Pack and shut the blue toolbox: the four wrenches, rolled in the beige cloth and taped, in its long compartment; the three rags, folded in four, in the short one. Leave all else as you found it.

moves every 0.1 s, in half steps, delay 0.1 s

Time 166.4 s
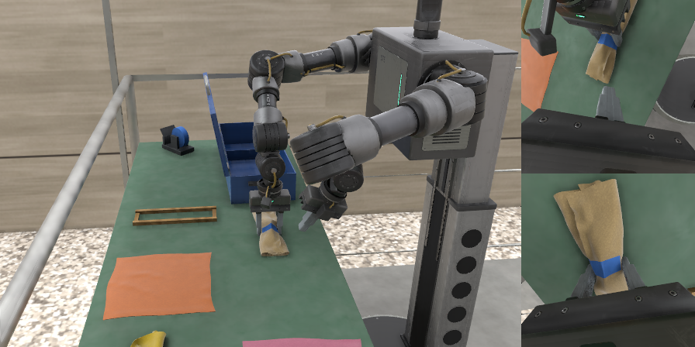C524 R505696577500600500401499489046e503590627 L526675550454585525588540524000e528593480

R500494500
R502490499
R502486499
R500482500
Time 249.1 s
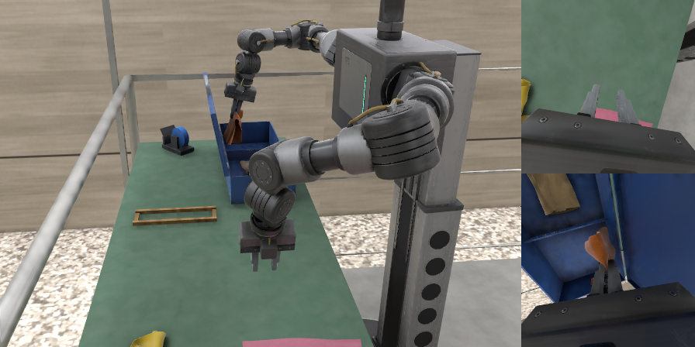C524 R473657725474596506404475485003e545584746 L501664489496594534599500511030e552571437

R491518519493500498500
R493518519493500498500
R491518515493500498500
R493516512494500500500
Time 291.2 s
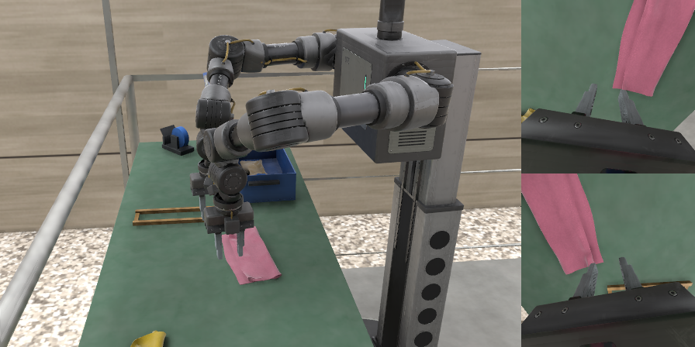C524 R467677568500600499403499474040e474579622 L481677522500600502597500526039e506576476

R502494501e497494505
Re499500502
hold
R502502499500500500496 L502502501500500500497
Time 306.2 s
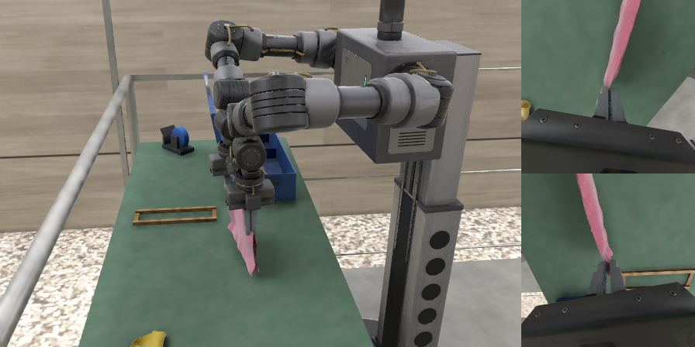C524 R479665574500600499404500472009e473568629 L492665529500600502596499527002e507568476

L498490499
hold
R500500500 L500500500
hold
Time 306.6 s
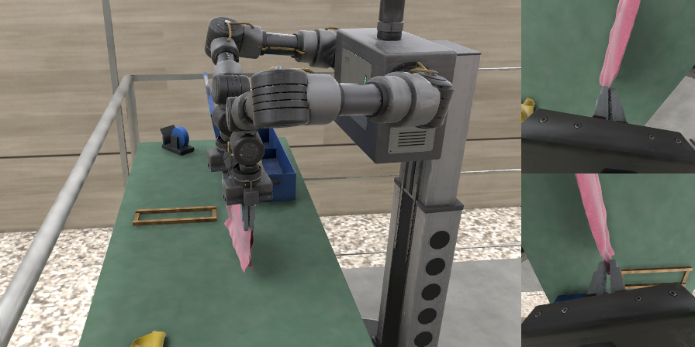C524 R478663574500600499404500472009e473567629 L491663529500600502596499527002e508566475

hold
hold
hold
hold
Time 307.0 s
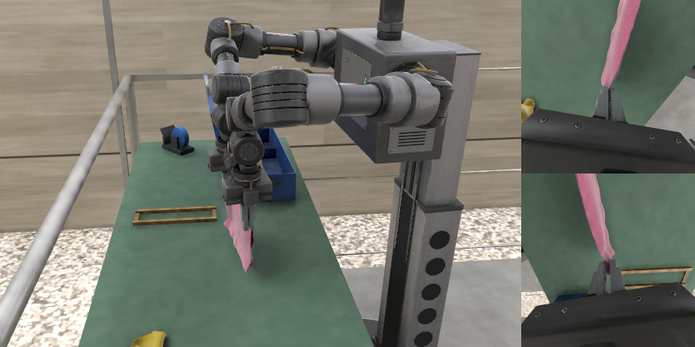C524 R478663574500600499404500472009e473567629 L491663529500600502596499527002e508566476

hold
hold
hold
hold
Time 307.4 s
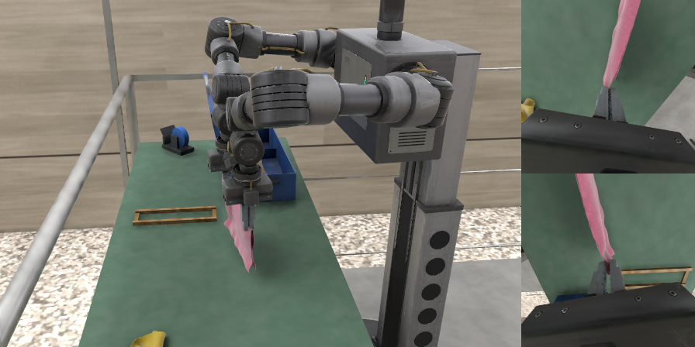C524 R478663574500600499404500472009e473567629 L491663529500600502596499527002e508566476

hold
hold
hold
hold
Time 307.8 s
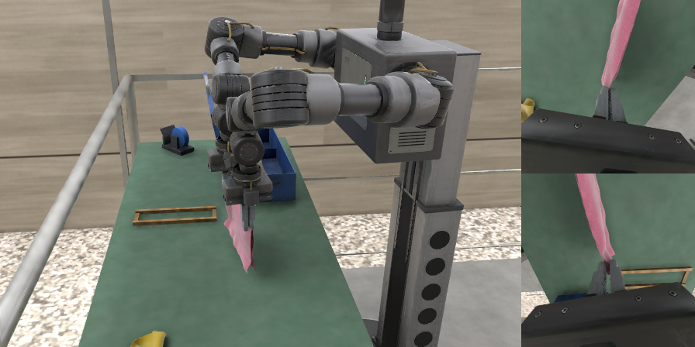C524 R478663574500600499404500472009e473567629 L491663529500600502596499527002e508566476

hold
R504506501499500502500 L504506501501500504500
R511512501497502505500 L507514502500502506500
R516518504498502509500 L511520501500502508500
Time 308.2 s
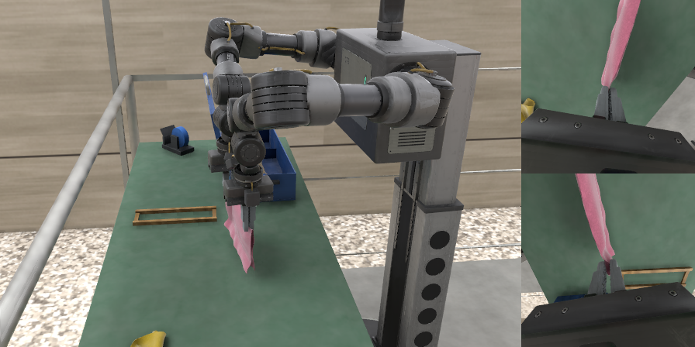C524 R479664574499600498404498472009e473567629 L492664529498600503596501527002e508566475

R516522506499502511500 L513520503499502511500e497510503
R520522505499502511500 L518520504499502511500
R522522505499502511500 L520520505499500511500
R524522506499500511500 L524522506499500511500
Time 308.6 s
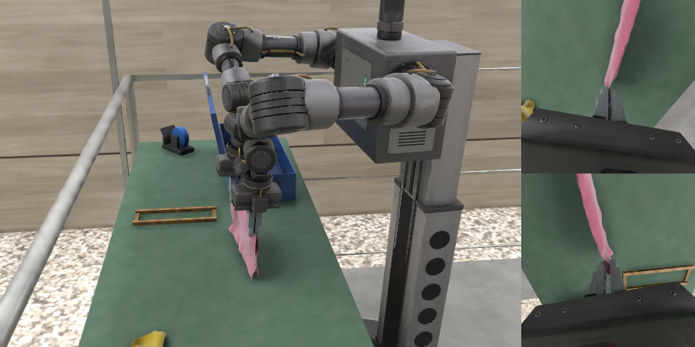C524 R482668575491600497404491474009e473570628 L495668529491600502596508526002e507569475

R525522508499500511500 L527524507499500513500
R525524508499500511500 L527526507499500511500
R524526506499500511500 L527526507498500509500
R525528508501500510500 L525526508499500511500
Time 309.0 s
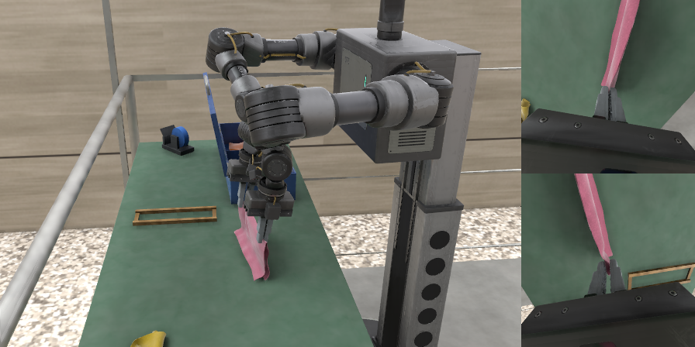C524 R488673576483599496405483474009e473574625 L500674531483599501595516526002e505574477

R525530508501500510500 L525528508499500511500
R524528506501500510500 L524530506498500509500
R525528508500500508500 L525530508498500509500
R525530508500500508500e512524468 L525530508498500509500
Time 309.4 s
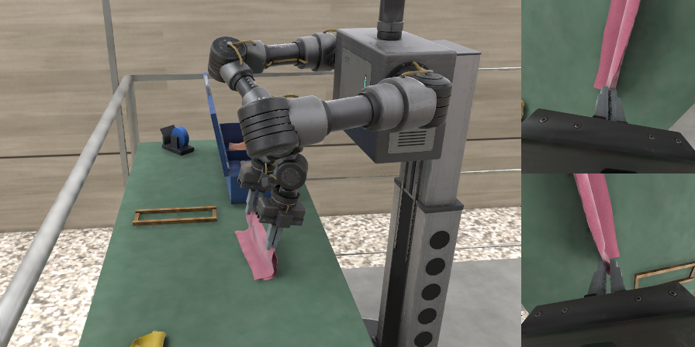C524 R493680578476597497406476474009e475579618 L505680532476597500594523526002e503581482

R525530508500500508500e514524467 L522528506498500507500
R525530508500500506500e515526469 L524530506498498507500e483532546
R524530506500500506500 L524530506498498507500
R525532508500500506500 L524532506498500507500
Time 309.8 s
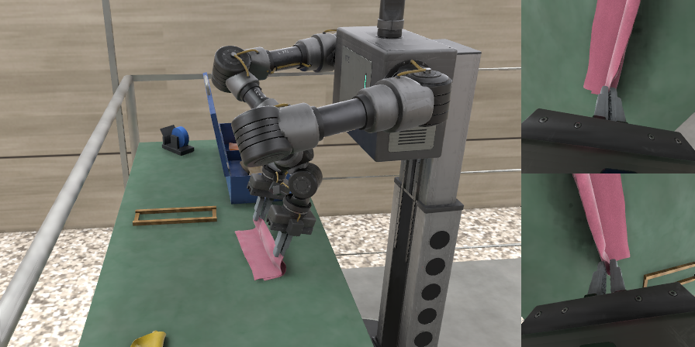C524 R498687579471596496408471474009e478584612 L511687534470595498592529526002e500589490

R520524505500500506500 L522526506
R520524505499500504500 L520524505499500504500
R518516504499500504500 L518518504497500505504
R514510505 L512510505499500502500e491508544
